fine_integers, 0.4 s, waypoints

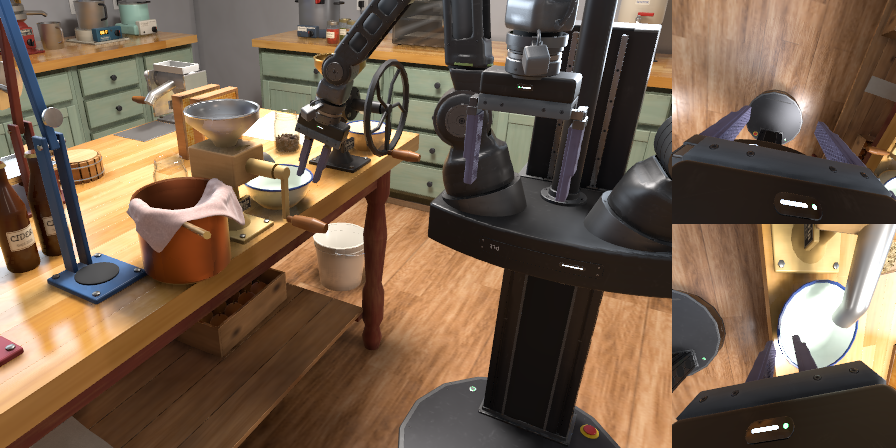R 79 -551 947, 5 -30 -95, 16 -94 30, 30. L 391 -17 1145, 0 0 -100, 0 -100 0, 110. Camera 1106 127 1427, -77 -45 -45, -51 86 0
7917,-55122,94675,28249,2439,380,3042,39070,-1666,114536,-31397,-4,2,11000

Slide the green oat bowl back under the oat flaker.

3798,-52432,100643,30125,1630,196,6042,39073,-1586,114539,-31416,-3,-9,11000
